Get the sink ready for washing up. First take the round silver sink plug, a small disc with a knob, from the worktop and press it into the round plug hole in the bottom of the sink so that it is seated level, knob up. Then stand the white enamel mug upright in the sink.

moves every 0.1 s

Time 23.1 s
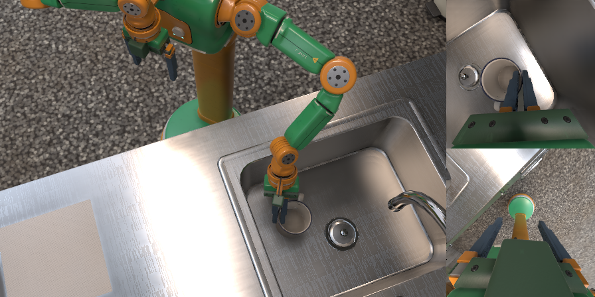C569 R458714378499600500410499543080e411662393 L534782307505588452401510507008e556698367

hold
hold
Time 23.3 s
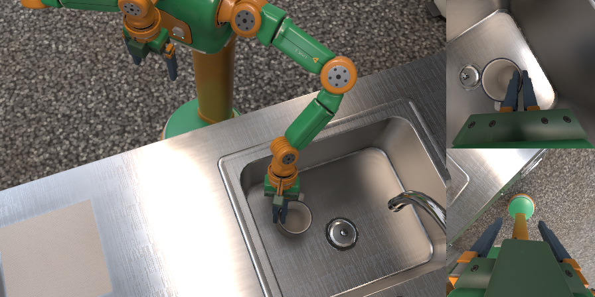C569 R458714378499600500410499543080e411662393 L534782307506588452401510507008e556697367

hold
hold
L500499501500500500500
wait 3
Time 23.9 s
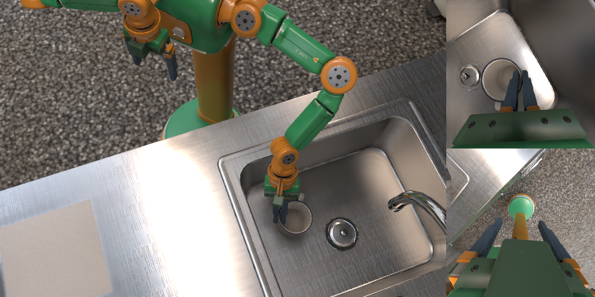C569 R458714378499600500410499543080e411662393 L535781307506588453401511507007e556697367

L498503502500500501526
L496503503500500502500
